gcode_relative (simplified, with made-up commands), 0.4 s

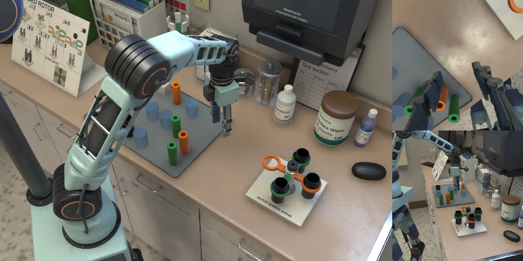R 462 190 171, 0 -1 -100, 11 -99 1, 55. Base. Camera 145 -570 1077, 20 63 -75, 94 -33 -3

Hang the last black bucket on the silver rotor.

G91 G1 X-74.0 Y59.3 Z-5.6 A0.2 B-0.1 C1.0 S55.0
